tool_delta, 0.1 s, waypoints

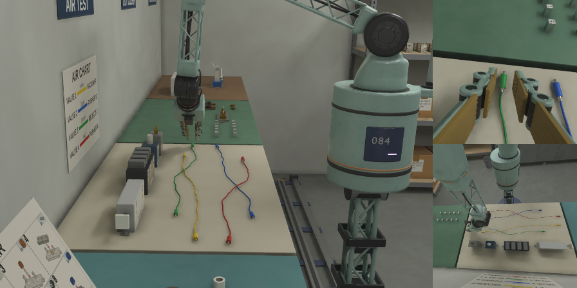R -92 572 2143, 3 73 69, 100 -1 -4, 28. Base. Camera 1484, 0 27 96, 100 -2 0

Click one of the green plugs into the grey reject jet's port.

R492499521500500501499 B501500500
